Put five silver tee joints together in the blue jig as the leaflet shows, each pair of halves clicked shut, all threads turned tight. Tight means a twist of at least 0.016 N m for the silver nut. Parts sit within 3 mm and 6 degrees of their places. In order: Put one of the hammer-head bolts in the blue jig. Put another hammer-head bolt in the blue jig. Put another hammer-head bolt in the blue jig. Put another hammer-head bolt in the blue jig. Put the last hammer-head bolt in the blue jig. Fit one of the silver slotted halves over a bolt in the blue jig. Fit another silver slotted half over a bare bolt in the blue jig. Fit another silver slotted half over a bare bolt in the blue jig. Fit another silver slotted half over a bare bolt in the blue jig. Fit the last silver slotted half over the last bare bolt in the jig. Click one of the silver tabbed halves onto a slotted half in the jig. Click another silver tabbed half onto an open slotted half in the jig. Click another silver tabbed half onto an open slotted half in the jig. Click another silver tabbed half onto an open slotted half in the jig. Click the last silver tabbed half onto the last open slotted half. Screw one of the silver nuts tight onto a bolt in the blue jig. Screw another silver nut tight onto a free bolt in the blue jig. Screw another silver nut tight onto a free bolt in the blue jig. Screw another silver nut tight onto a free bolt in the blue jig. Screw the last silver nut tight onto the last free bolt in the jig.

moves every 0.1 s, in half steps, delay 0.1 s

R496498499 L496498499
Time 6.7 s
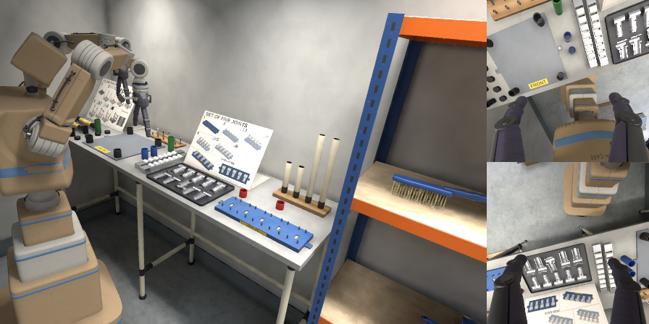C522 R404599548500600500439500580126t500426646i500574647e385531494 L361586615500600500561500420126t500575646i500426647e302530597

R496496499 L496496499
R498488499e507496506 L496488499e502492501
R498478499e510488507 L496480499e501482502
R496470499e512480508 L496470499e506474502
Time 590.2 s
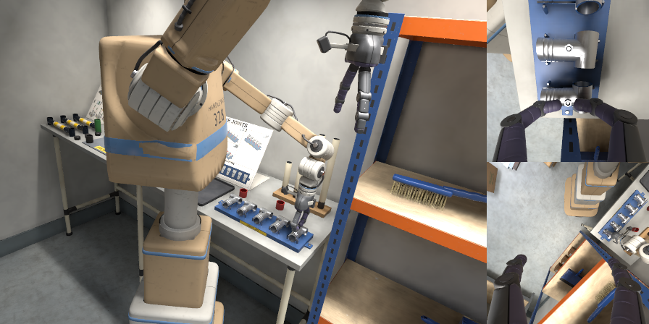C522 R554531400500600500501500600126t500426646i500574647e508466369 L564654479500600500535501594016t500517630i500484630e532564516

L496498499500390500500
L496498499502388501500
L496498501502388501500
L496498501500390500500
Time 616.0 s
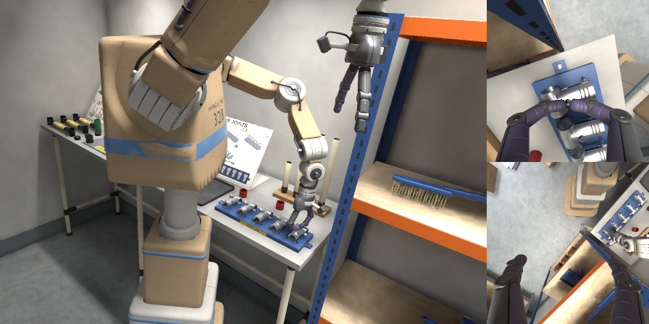C522 R554531400500600500501500600126t500426646i500574647e508466369 L564655478500600500415500447004t500511630i500490630e540543508

L498498501500508500500
hold
Lt500494496i500510494
Lt500497498i500505497
Lt500501500i500500501
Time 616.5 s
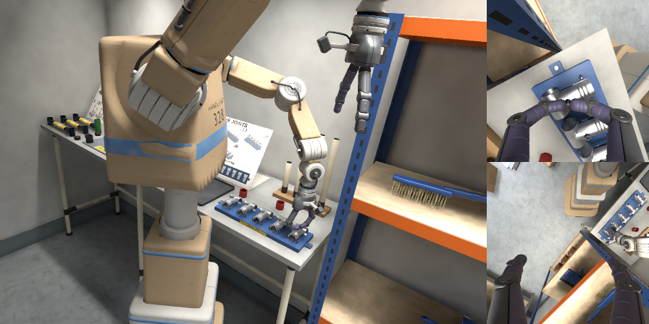C522 R554531400500600500501500600126t500426646i500574647e508466369 L564655478500600500413500450004t500511630i500490630e540543507

Lt500503500i500498500
Lt500505500i500495500
Lt500510501i500489500
L498496501t500508500
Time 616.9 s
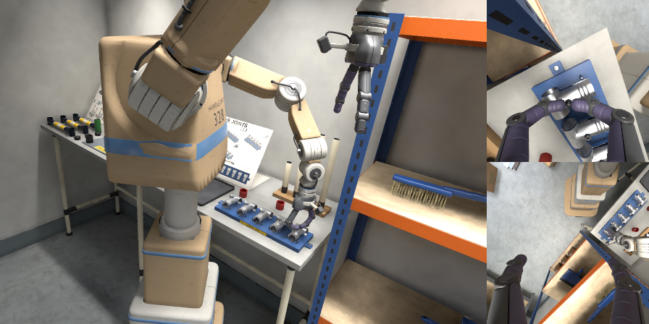C522 R554531400500600500501500600126t500426646i500574647e508466369 L564655478500600500413500450011t500515630i500487630e540543507

Lt500505500i500494500
Lt500501500
hold
hold
L498494501
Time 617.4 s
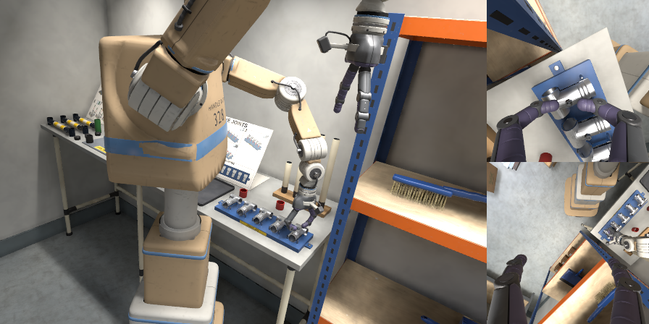C522 R554531400500600500501500600126t500426646i500574647e508466369 L564655479500600500413500450025t500521630i500480630e540542508

L498488501
L498474501
L498456501
L498452501
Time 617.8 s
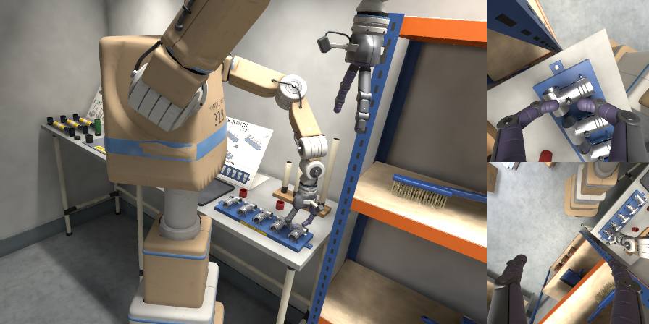C522 R554531400500600500501500600126t500426646i500574647e508466369 L564651479500600500413500450025t500521630i500480630e541538509

L498458499
L498472501
L498486501
hold
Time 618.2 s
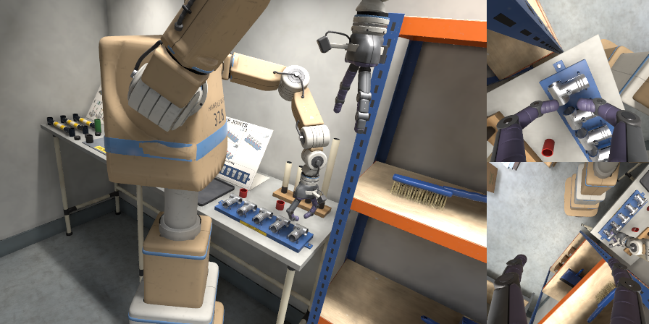C522 R554531400500600500501500600126t500426646i500574647e508466369 L564644479500600500413500450025t500521630i500480630e542533511

hold
L496496501t500501500i500499500
L496482501t500512501i500487502
L494464500t500515508i500475516
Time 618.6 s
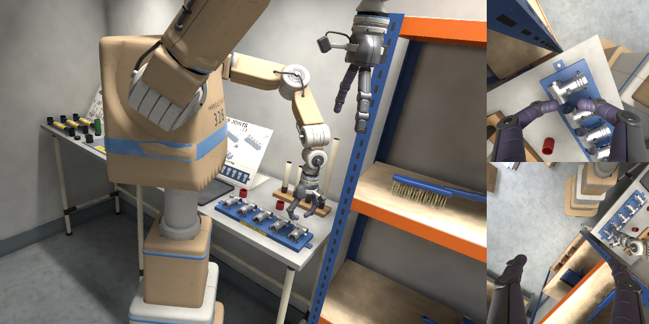C522 R554531400500600500501500600126t500426646i500574647e508466369 L564642478500600500413500450029t500524630i500478631e542532511

L487448501t500528515i500467516
L477438502502500501500t500532513i500463511
L459434499t500533508i500470503
L442434500t500521503
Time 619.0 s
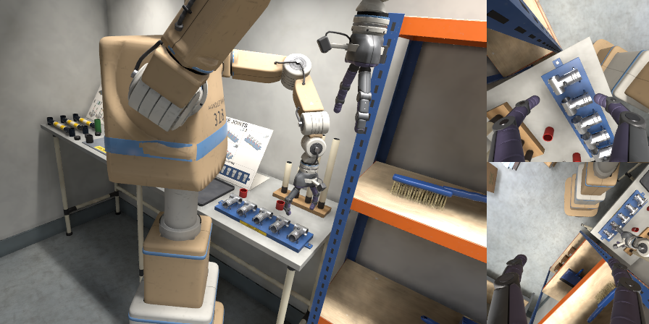C522 R554531400500600500501500600126t500426646i500574647e508466369 L559630478501600500413501450108t500560646i500436647e542522515

L426448498t500514500i500490500
L418462498
L424478498i500499500
L436488499
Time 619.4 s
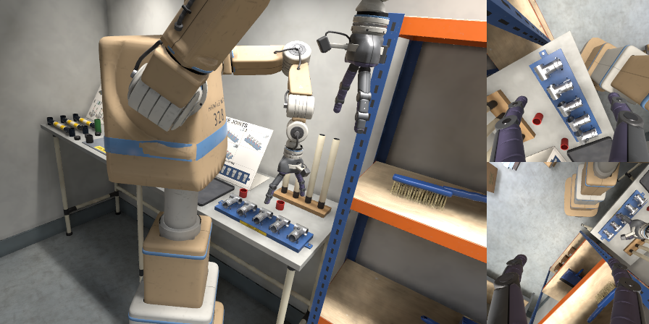C522 R554531400500600500501500600126t500426646i500574647e508466369 L543622478501600500413501450126t500574646i500426647e542515518

L451494499
L465498499
L479498500
hold
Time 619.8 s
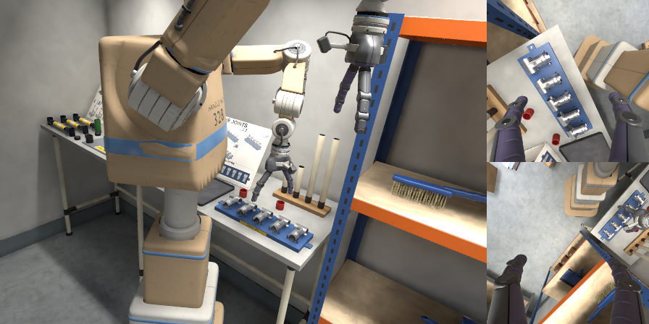C522 R554531400500600500501500600126t500426646i500574647e508466369 L536621478500600500413500450126t500574646i500426647e542515517

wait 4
L498498499
hold
L496498499
hold
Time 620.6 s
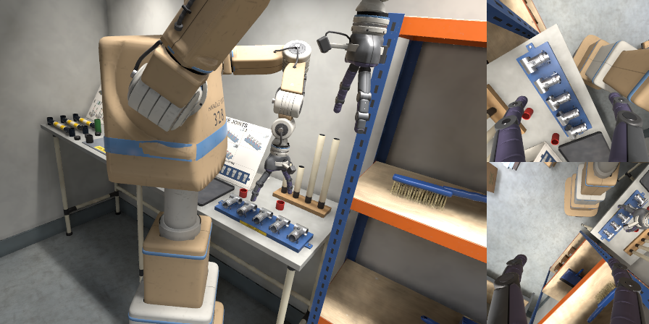C522 R554531400500600500501500600126t500426646i500574647e508466369 L536621477500600500413500450126t500574646i500426647e542515517

hold
hold
hold
hold
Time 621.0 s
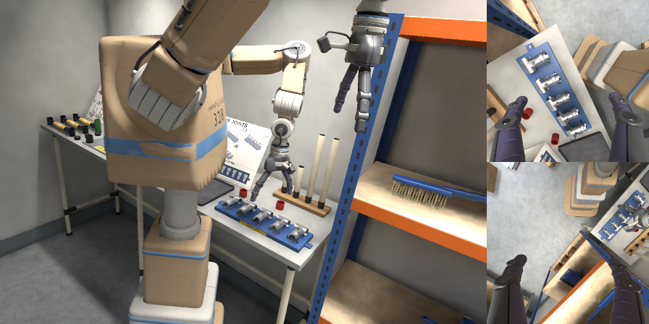C522 R554531400500600500501500600126t500426646i500574647e508466369 L535621477500600500413500450126t500574646i500426647e542515517

hold
hold
hold
hold
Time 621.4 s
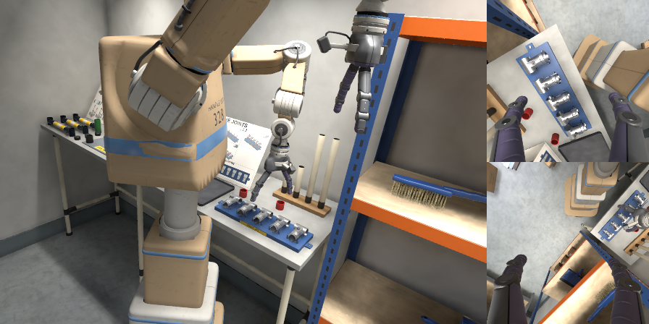C522 R554531400500600500501500600126t500426646i500574647e508466369 L535621477500600500413500450126t500574646i500426647e542515517

done
